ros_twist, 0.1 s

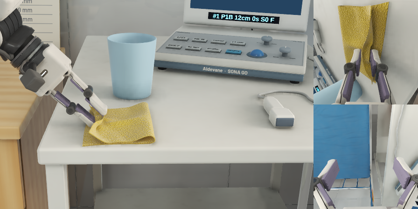R 680 -248 199, 0 0 -100, 0 100 0, 96. L 503 467 25, 0 -71 -71, -1 71 -71, 17. Camera -261 398 326, 93 -5 -35, -5 -100 2

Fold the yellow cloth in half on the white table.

right_twist: {linear: {x: 0.000, y: 0.000, z: 0.000}, angular: {x: 0.00, y: 0.00, z: 0.00}}
right_gripper: {position: 0.096}
left_twist: {linear: {x: 0.000, y: 0.000, z: 0.000}, angular: {x: 0.03, y: 0.01, z: 0.01}}
left_gripper: {position: 0.018}
